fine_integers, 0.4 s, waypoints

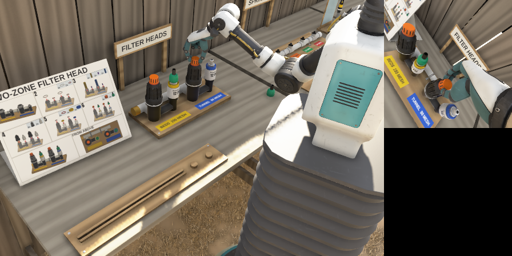R 551 -341 212, 0 0 -100, 99 12 0, 26, tips 16 27 124, 24 67 125, 6 69 125, -10 40 59, -21 39 54. Base. Camera 10 880 987, 30 -70 -65, -89 -45 6
55061,-34056,21180,-20768,-23524,-13,2584,1561,2699,12427,2407,6660,12548,647,6906,12540,-979,4017,5936,-2102,3925,5384,0,0,0

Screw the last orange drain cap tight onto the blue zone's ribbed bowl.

55203,-34209,21099,-28775,-12587,150,1115,1767,5355,11508,2239,5348,12173,589,5416,12018,-987,4106,5798,-2102,4025,5184,-6,-15,-5
